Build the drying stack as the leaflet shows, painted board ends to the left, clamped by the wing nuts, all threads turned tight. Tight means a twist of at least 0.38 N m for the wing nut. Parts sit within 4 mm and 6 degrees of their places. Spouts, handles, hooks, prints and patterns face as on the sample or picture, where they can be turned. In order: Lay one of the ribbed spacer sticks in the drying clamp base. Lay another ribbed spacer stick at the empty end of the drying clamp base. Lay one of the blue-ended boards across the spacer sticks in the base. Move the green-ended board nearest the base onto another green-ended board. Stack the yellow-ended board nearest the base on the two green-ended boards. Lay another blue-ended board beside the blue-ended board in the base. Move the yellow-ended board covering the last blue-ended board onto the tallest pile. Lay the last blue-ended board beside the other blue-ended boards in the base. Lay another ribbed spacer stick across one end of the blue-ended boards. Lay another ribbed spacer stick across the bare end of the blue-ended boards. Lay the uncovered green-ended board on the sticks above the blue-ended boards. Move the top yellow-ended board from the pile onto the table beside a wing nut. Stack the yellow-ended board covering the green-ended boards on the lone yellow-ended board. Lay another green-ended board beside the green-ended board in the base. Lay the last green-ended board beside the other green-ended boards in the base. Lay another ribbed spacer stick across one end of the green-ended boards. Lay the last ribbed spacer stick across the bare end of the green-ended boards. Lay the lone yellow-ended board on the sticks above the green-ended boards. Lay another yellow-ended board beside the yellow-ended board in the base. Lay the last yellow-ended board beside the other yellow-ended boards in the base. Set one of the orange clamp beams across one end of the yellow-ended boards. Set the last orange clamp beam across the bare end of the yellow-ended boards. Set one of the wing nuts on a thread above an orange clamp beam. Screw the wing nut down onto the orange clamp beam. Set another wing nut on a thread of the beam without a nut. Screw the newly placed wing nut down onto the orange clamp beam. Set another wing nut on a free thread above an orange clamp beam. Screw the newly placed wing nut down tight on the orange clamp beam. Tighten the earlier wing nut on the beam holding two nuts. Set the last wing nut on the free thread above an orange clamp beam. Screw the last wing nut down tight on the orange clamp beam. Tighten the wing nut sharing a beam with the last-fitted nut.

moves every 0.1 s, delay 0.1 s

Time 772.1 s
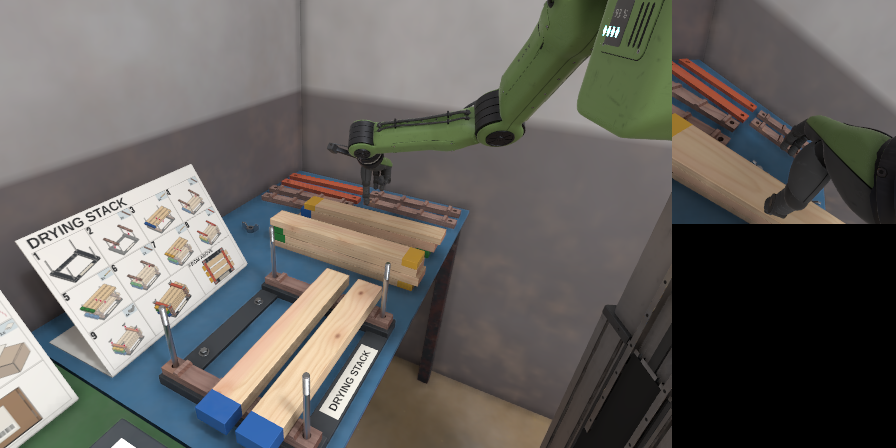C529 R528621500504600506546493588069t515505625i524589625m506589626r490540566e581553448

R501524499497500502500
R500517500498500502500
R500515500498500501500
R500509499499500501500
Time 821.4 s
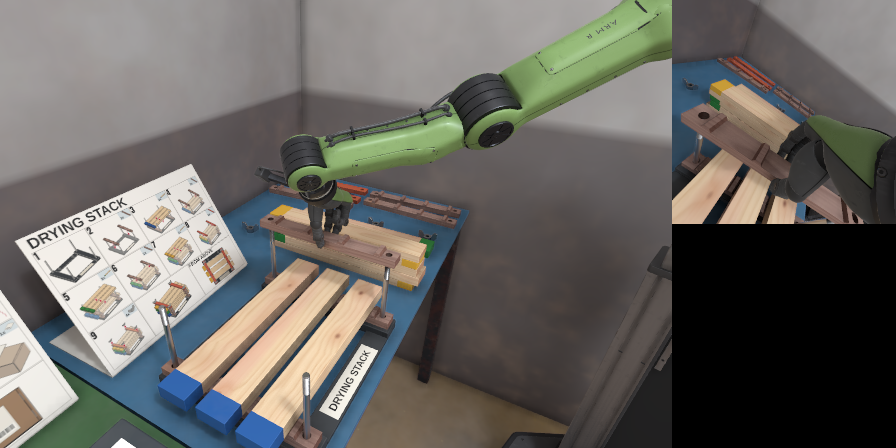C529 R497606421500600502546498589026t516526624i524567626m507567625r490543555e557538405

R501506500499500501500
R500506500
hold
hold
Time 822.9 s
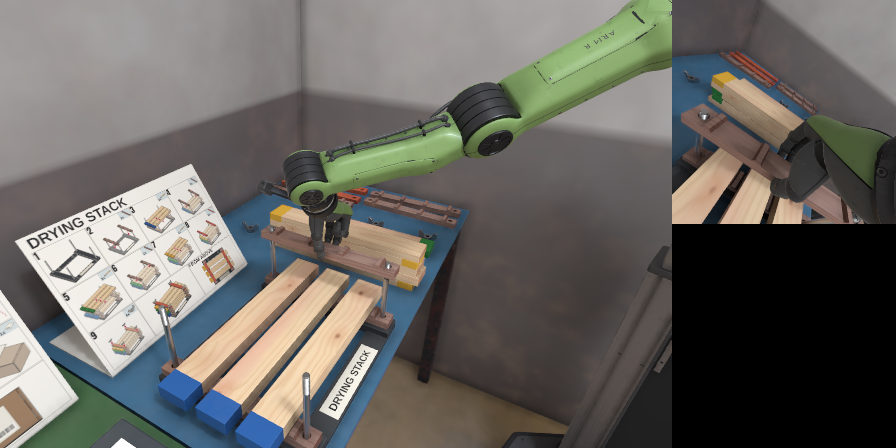C529 R498612421499600501545500589026t516526624i524567626m507567625r490543555e557541404

R500525500e499521499
R500522500e500521500
R500521499e500521500
R500521500e500521500
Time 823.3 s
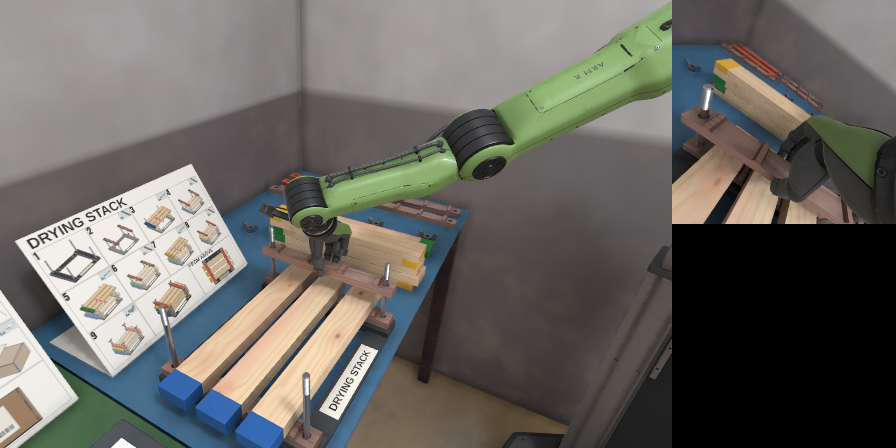C529 R497623421499600500545500589026t516526624i524567626m507567625r490543555e557551403

R499520500e500521500
R499516500e500521501
R500509500e500515501
Re500506501
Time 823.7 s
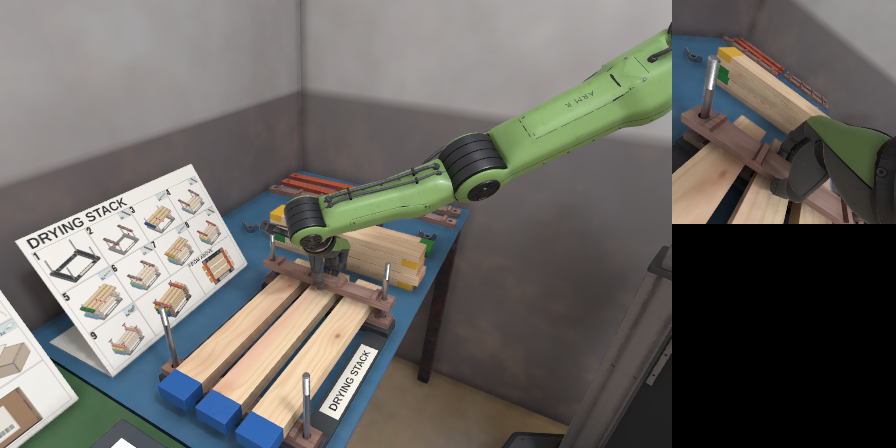C529 R497632421499600501545500589026t516526624i524567626m507567625r490543555e557561403

hold
hold
hold
R500500499
Rt501511498i499495499m499494498
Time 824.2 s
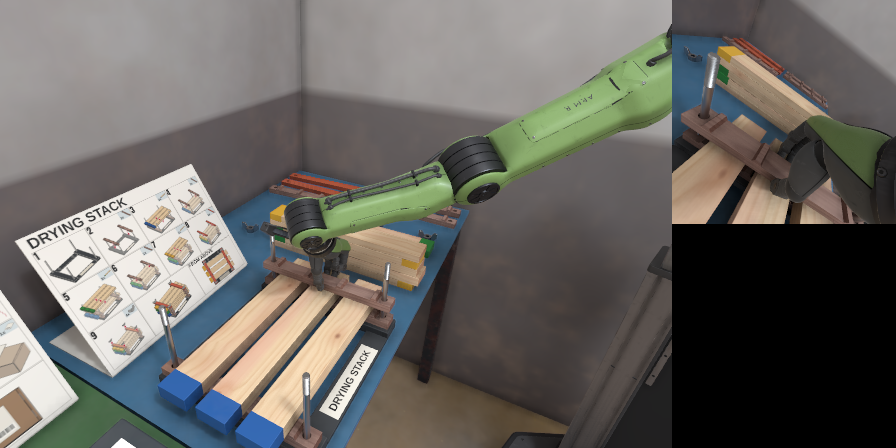C529 R497632421499600501545500589026t516526624i524567626m507567625r490543555e557562404

Rt500499500i500499500m500499500
R500500500t500499500i500502500m500502500
Rt500498500i500503500m501503500
Rt500497500i500504500m500504500
Rt500494500i500506500m500507500r500499503
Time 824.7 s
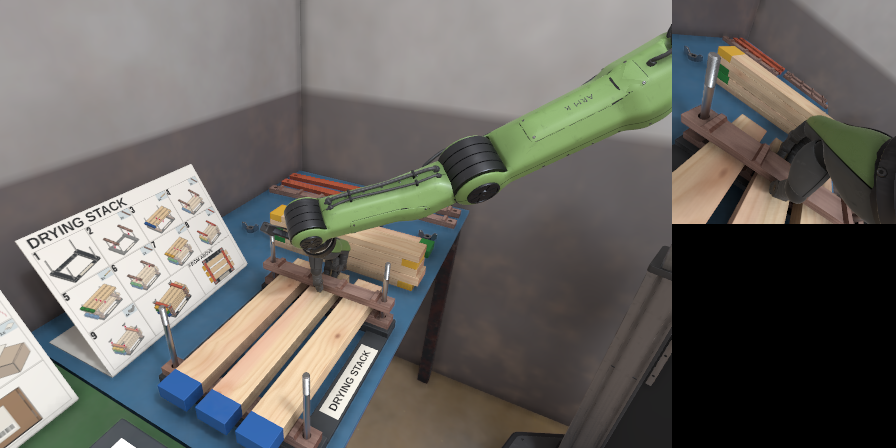C529 R497632421499600501545500589031t516523625i524569626m507569626r490543555e557562404

Rt500496500m500505500r500499505
Rt499498500r500499505
Rr500499506
Rr500499505
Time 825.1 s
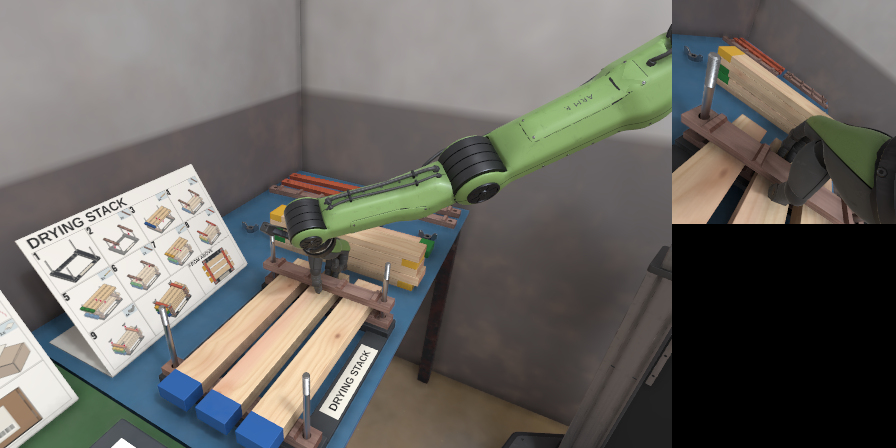C529 R497632421499600501545500589041t516518625i524575626m507575626r490542560e557562404

Rr500499504
hold
Rr500500502
Rr500500501
hold
R500495499
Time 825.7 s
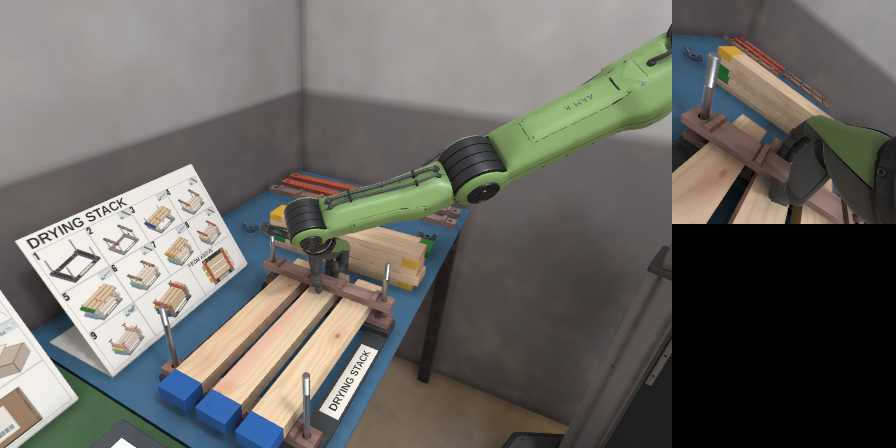C529 R497632421499600501545500589041t515518625i524575626m507575626r490540566e557562404

R500486499502500499500
R500478501502500497500
R499473502501500496500
R498474505500498495500
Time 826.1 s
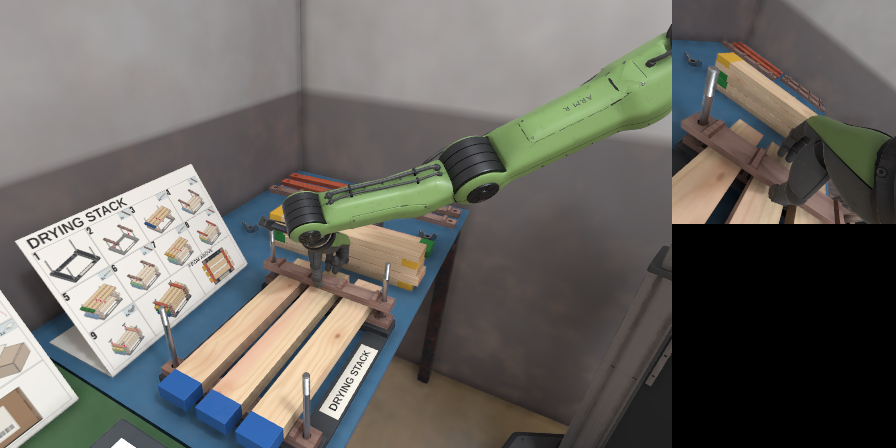C529 R497627421501600502545497589041t515518625i524575626m507575626r490540566e557562405

R497481508499494495500
R496489510500490496500
R496495511501486498500
R495498510501483500500
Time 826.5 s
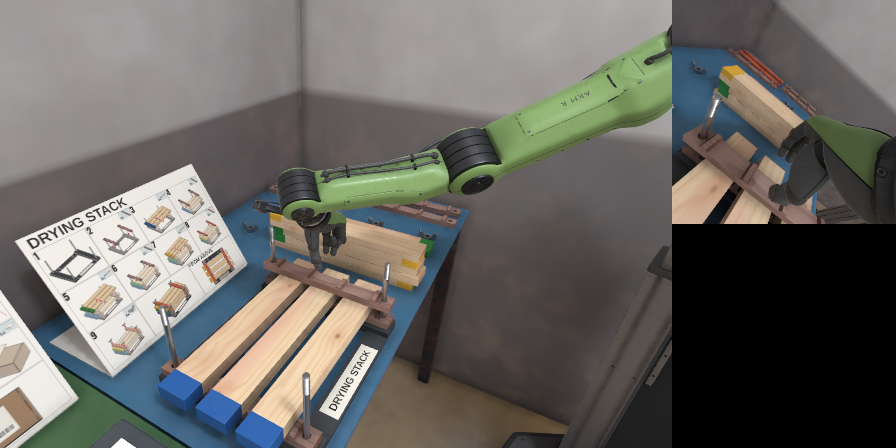C529 R496619424507600502538496593041t515518625i524575626m507575626r490540566e556560409

R494500509502483501500
R494500508502483501500
R494500507502483501500
R495498507503483501500
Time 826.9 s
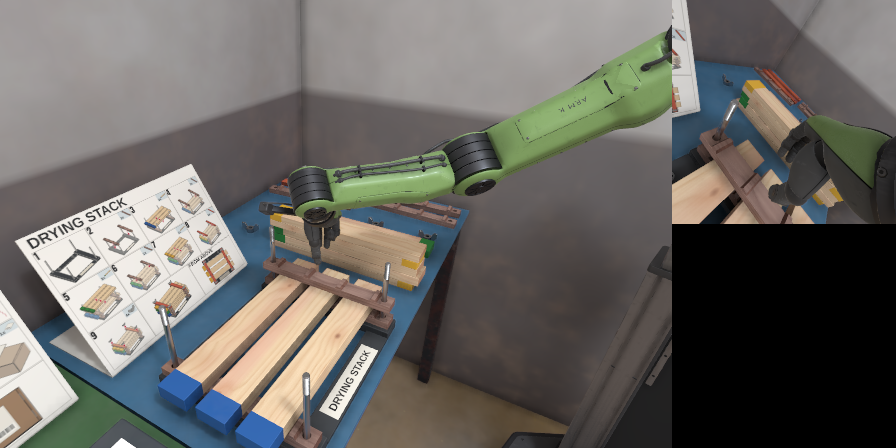C529 R494618429506600506513493599041t515518625i524575626m507575626r490540566e560564416

R495496507504483501500
R496496507504484501500
R497496507505485501500
R498497506504488501500
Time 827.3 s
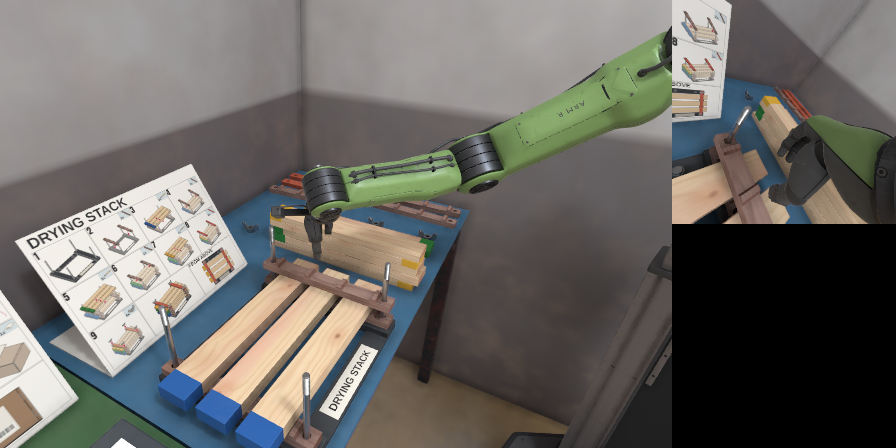C529 R492617432502599512488488599041t515518625i524575626m507575626r490540566e565566423

R499500504502493500500
R500502502501497500500
hold
hold
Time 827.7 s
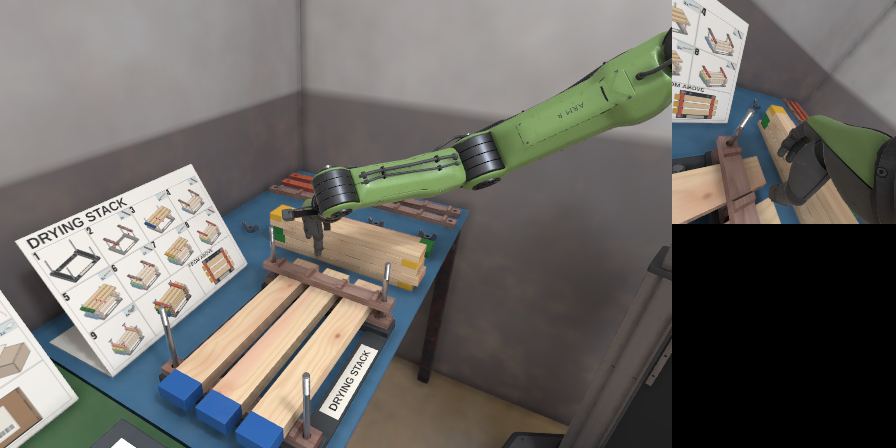C529 R491617434500599516476485596041t515518625i524575626m507575626r490540566e567567428

hold
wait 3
B500500497
B502500489
B505500478
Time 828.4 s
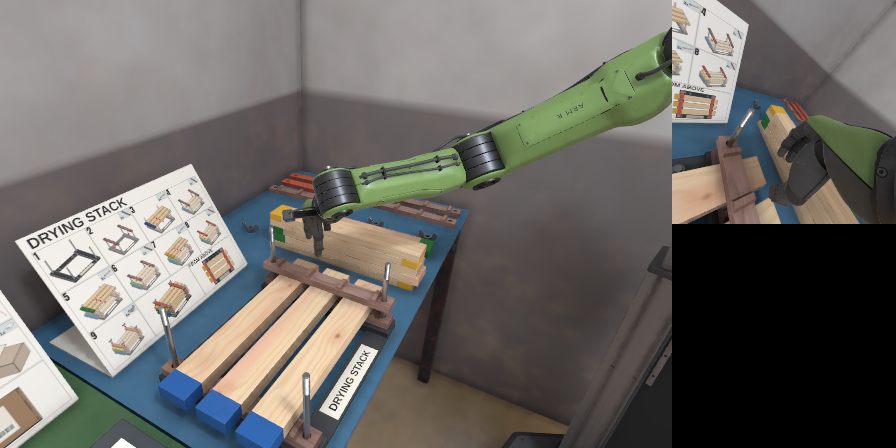C529 R491617435500599516476484596041t515518625i524575626m507575626r490540566e568567428

B507500466
B508500455
R500501501 B510499445
B512499437
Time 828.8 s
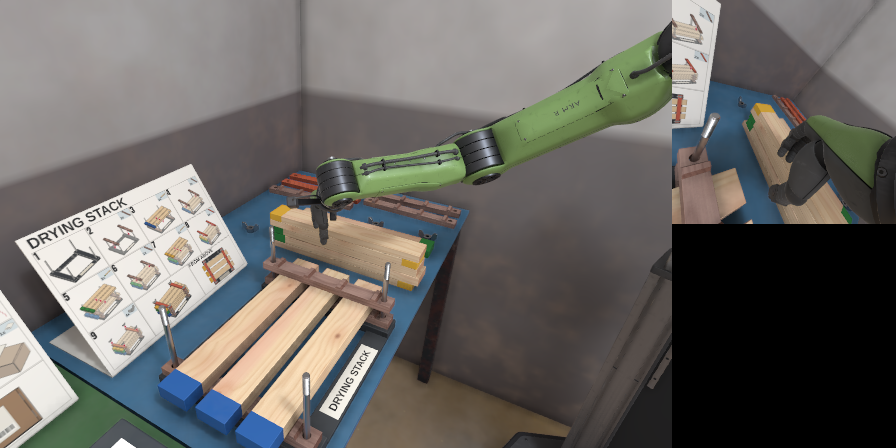C529 R495617449502599516485484598041t515518625i524575626m507575626r490540566e571567435

B514499431
R500500500 B515499426
B515499423
B515499422
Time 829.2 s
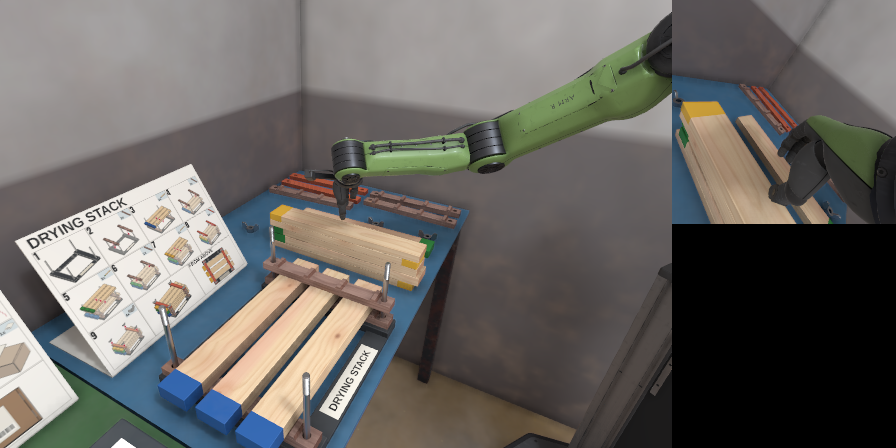C529 R509617479505599515505484599041t515518625i524575626m507575626r490540566e580567450

B515499422
B514499424
B513499429
B513499435
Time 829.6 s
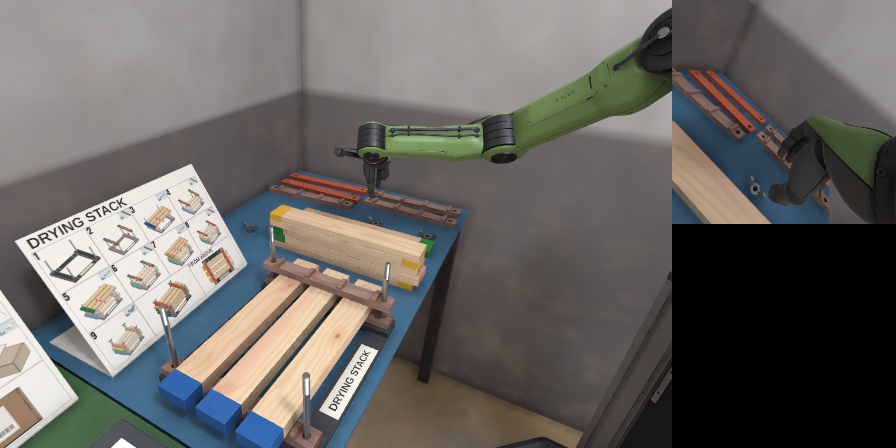C529 R529617507508599514526484595041t515518625i524575626m507575626r490540566e594567465

B511499443
B509499452
B507499462
R500499499 B506500473
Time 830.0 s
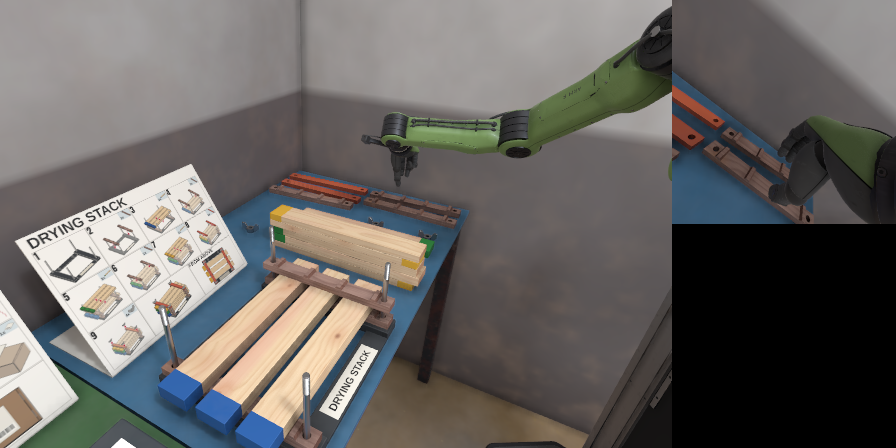C529 R554617529511599512545484588041t515518625i524575626m507575626r490540566e607567474

B503500484
R499499498
hold
hold
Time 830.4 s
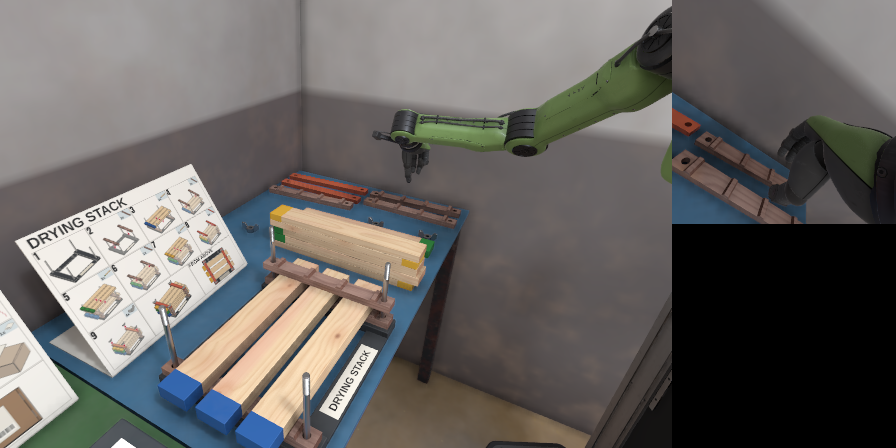C529 R561617534511599511549484586041t515518625i524575626m507575626r490540566e611567476

hold
hold
R500513501499500501500t500499500i500501500m499501500
R500528502497500502500
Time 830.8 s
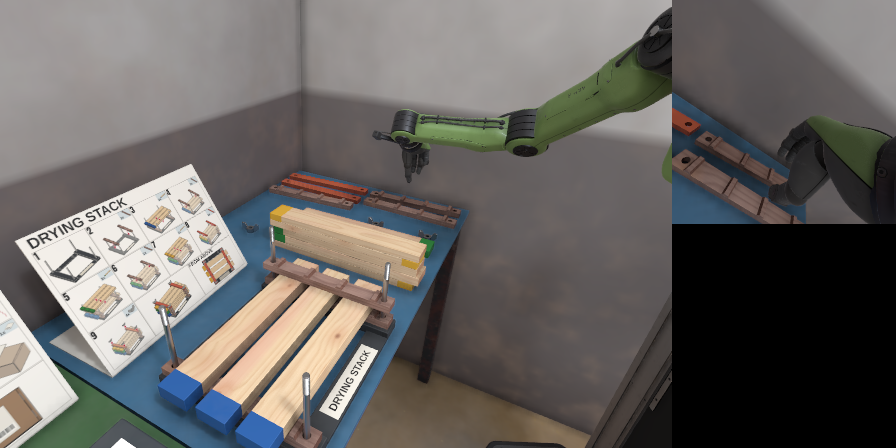C529 R561617533511599512549484586041t515518625i524575626m507575626r490540566e611567476

R500540502496500504500
R500545501496500505500
R501543500496499504500
R501536499496499504500
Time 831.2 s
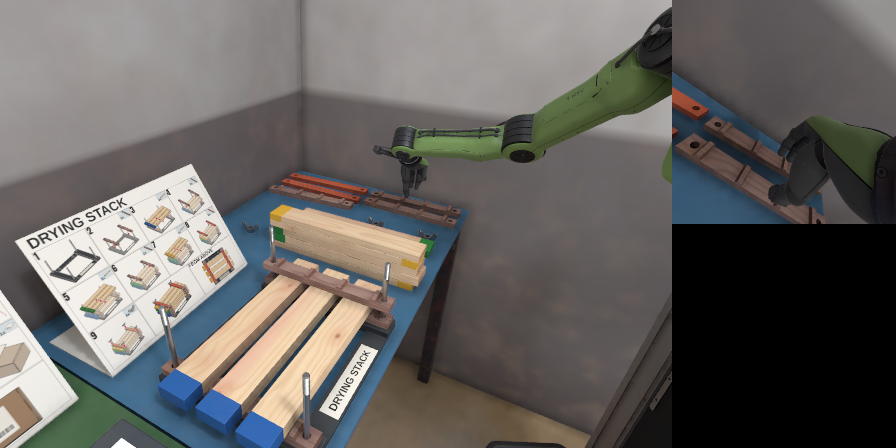C529 R561630534507599507550490586043t515518625i524576626m506576626r490540566e608570472

R501527499497499503500
R501518499498500503500
R501515500498500502500
R500513500498500502500
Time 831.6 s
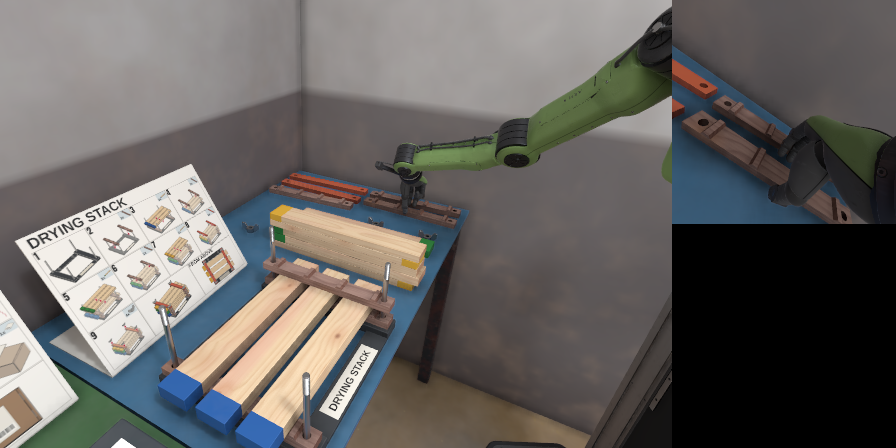C529 R561645534502600502549498587043t515518625i524576626m506576626r490540566e604571469

R500507500
R500502500
hold
Rm501501500
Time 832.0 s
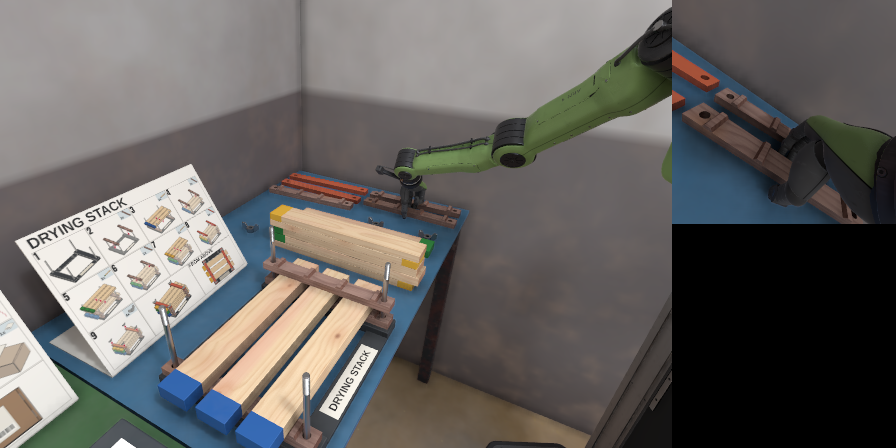C529 R561649534500600500549500587043t515518625i524576626m506575626r490540566e602571468

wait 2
Rt500506500i500494500m500494500
Rm500494500
Rt500506500i500494500m500494500
Rt500505500i500493500m500494500
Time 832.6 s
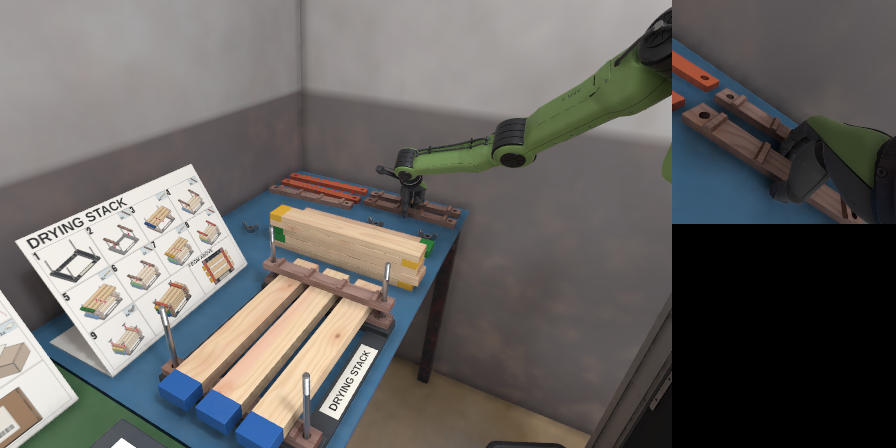C529 R561649534500600500549500587033t515523625i524571626m507571626r490540566e602571468

Rt500505500i500494500m500494500
Rt500501500i499498500m500494500
Rt501509498i499496499m499497499r500500499
Rt501518495i499492497m499494497r500500497
Rt502525492i499489496m499491495
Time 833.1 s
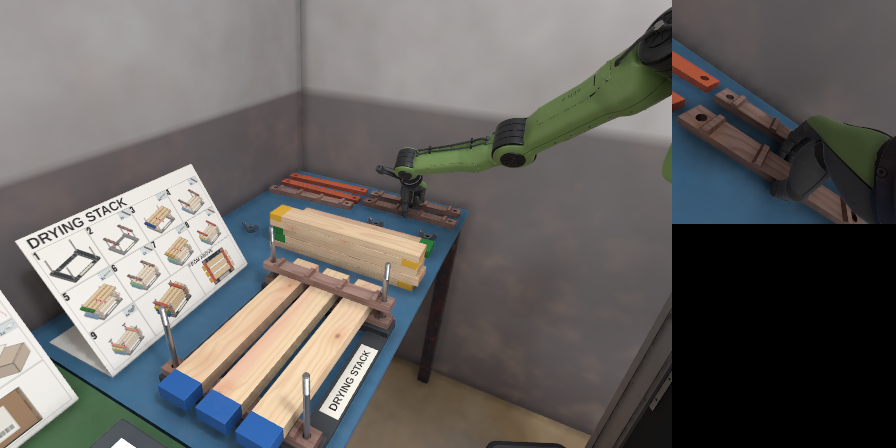C529 R561648534500600500549500587028t515524625i524567626m507567626r490540566e602571468

Rt502523493r500500497
Ri498487497m500489496r500500497
hold
Rr500500497
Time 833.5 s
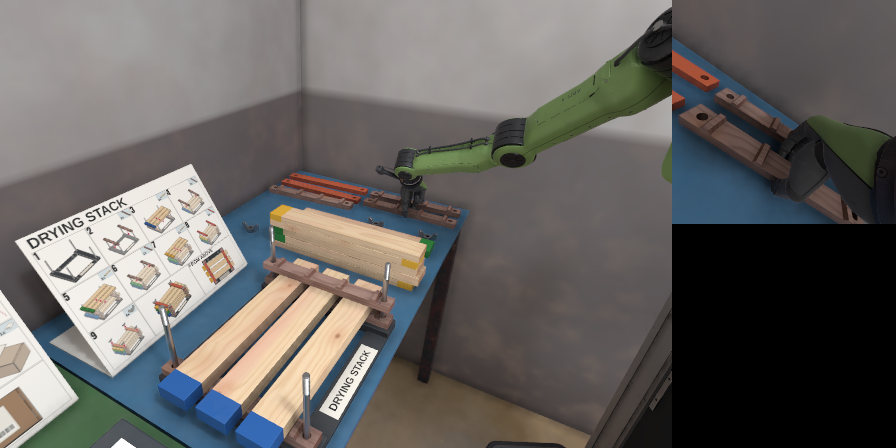C529 R561649534500600500549500587026t515526624i524567625m506567625r490540562e602571468

hold
Rr500501497
R500495500501500499500
R500486499502500498500
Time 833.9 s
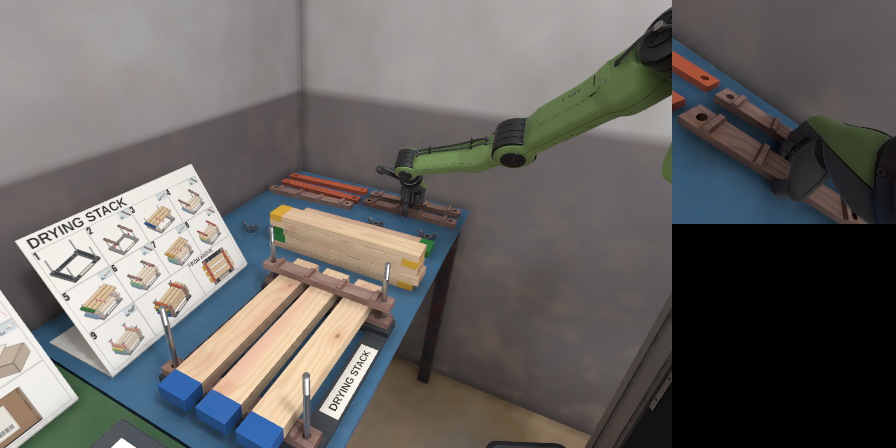C529 R561649534500600500549500587026t515526624i524567626m507567625r490541559e602571468

R499477503504499498500r500501498
R498470508505499499500
R497464513506498499500
R496457515507497500500
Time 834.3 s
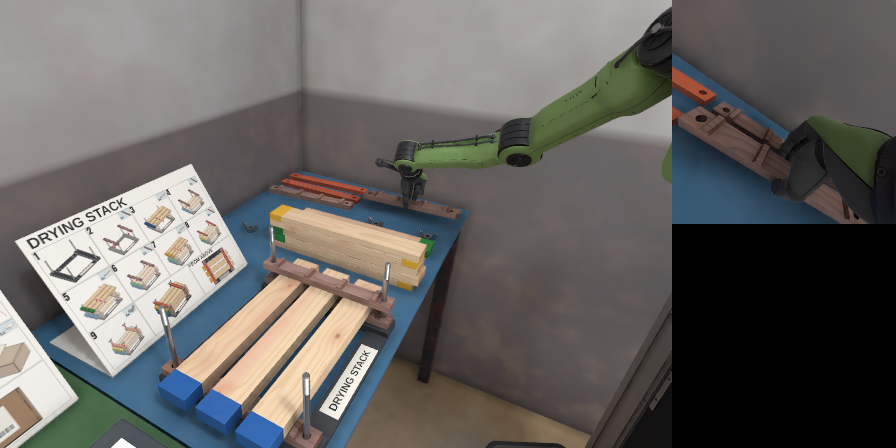C529 R561640535502600505549494587026t515526624i524567626m507567625r490542556e607571471

R495453514508496500500
R494451512509495500500
R493451511510493501500
R492452510510491501500
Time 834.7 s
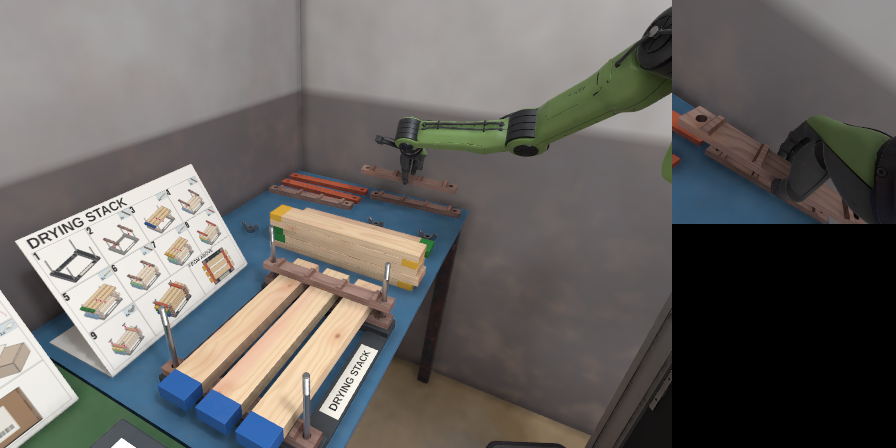C529 R559620542502598517543484589026t515526624i524567626m507567625r490542556e613566477

R491457510510489501500
R490464511510487501500
R490473511509486501500
R492482510507488501500
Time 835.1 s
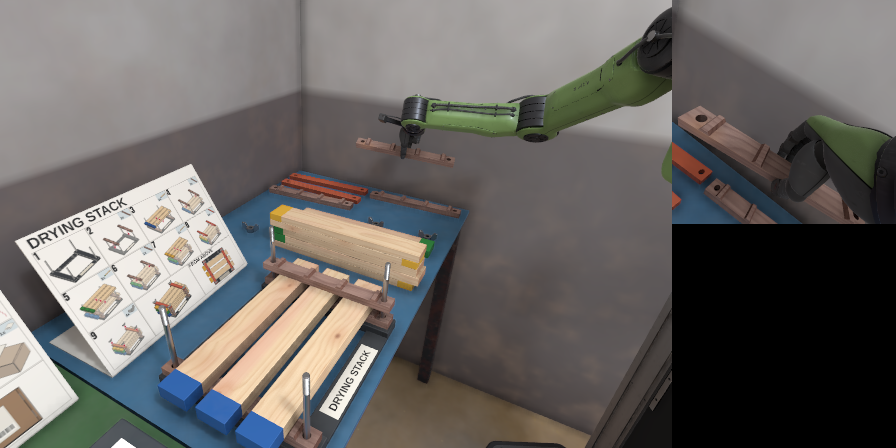C529 R555602547497595532529470591026t515526624i524567626m507567625r490542556e619560483

R495490507505492500500
R498496503502496500500
R499499500
hold
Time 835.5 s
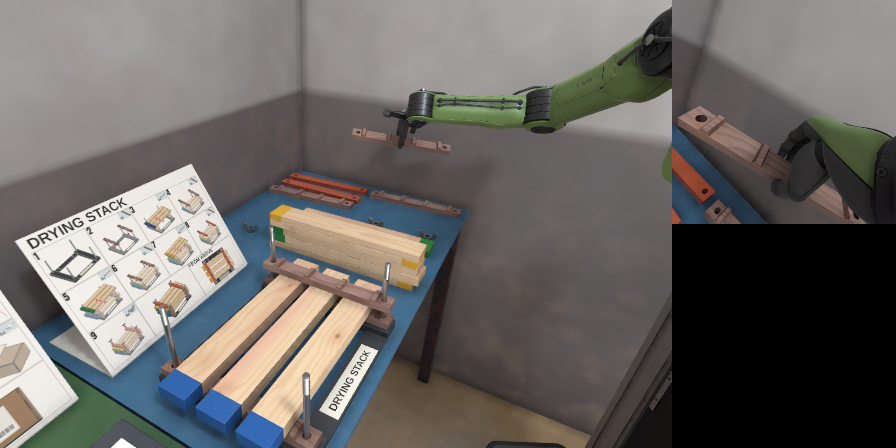C529 R552597551492592538517463591026t515526624i524567626m507567625r490542556e623556486

hold
B500500501
B499500506
B499500514
B498500522
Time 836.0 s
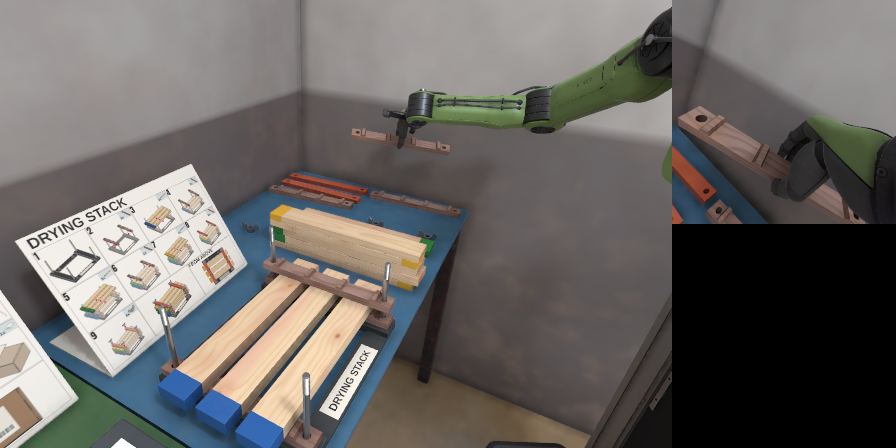C529 R551597550492592538517464592026t515526624i524567626m507567625r490542556e622556486

B498500529
R499499499 B497500536
B496500543
B496500548
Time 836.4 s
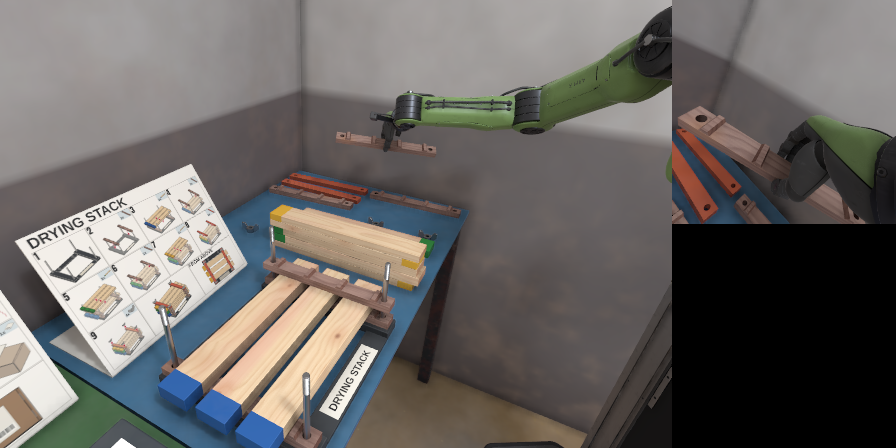C529 R537597542488592537509464593026t515526624i524567626m507567625r490542556e614556483

R500499498 B495500554
B495500560
B494500565
B494500569
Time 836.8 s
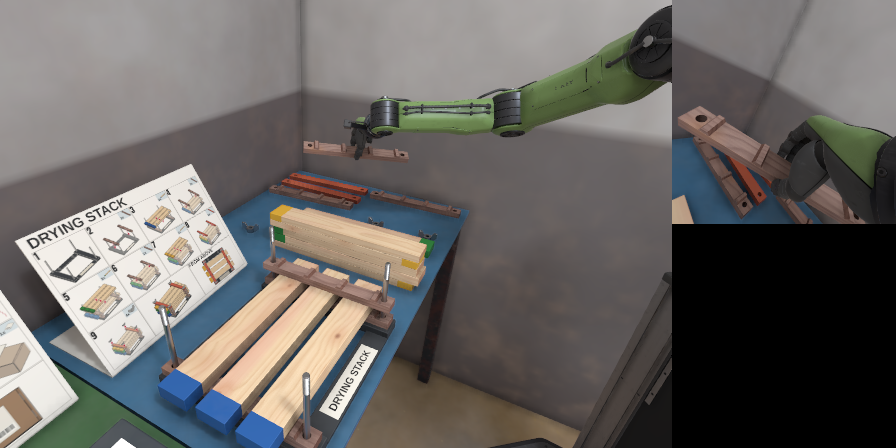C529 R514597521483592535494464593026t515526624i524567626m507567625r490542556e598556476

B494500573
B494499577
B493499580
B493499582
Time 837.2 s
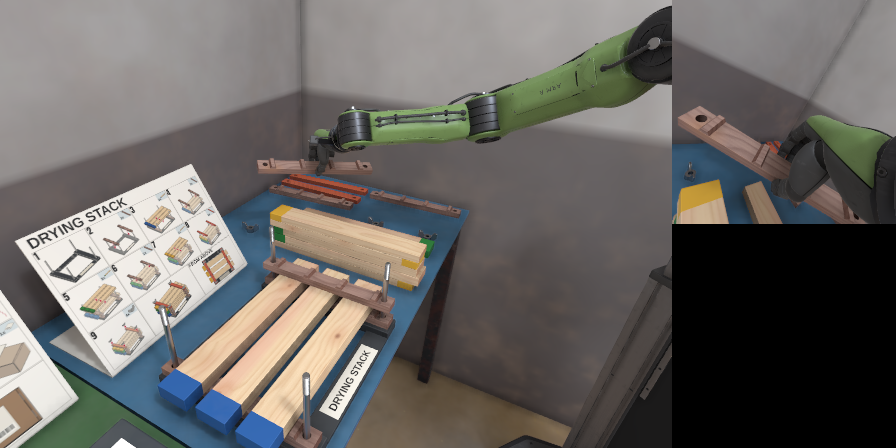C529 R490597494477592531477464590026t515526624i524567626m507567625r490542556e579556463

R500499499 B493499584
B493499584
R500500499500499500500 B492499585
B492499584
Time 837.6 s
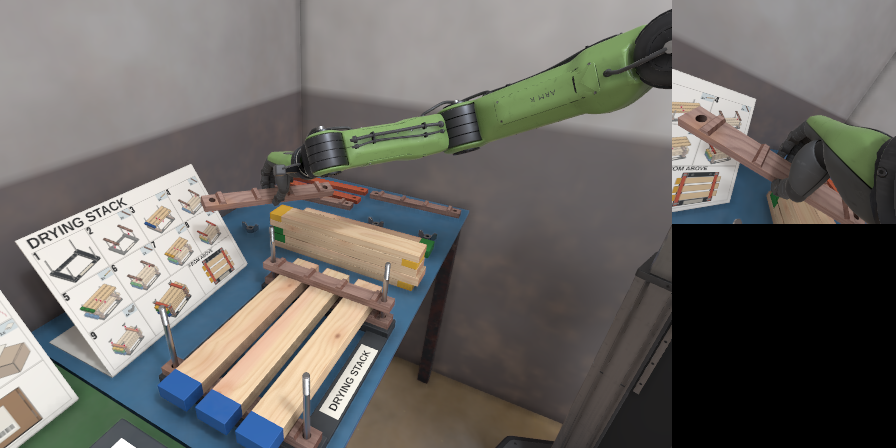C529 R465597445469592523453464580026t515526624i524567626m507567625r490542556e561556443

B493499584
B493499582
B493499580
B494499576
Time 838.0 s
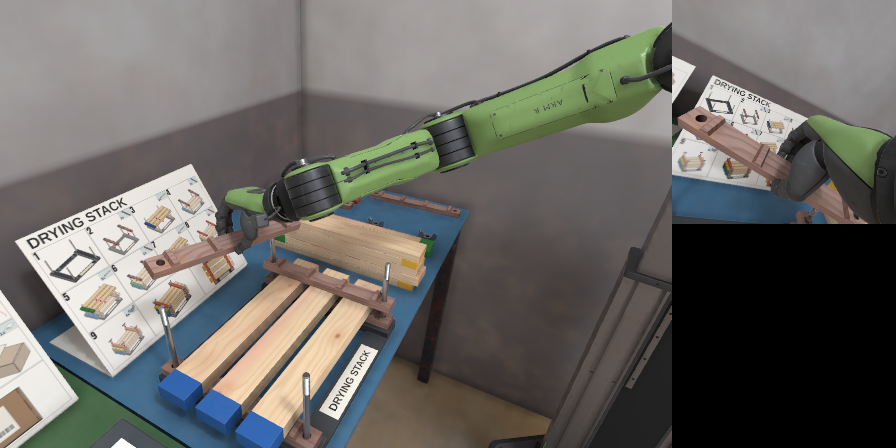C529 R455597397464592515434464565026t515526624i524567626m507567625r490542556e549556419

B494499573
B494499570
B494499565
B495499560
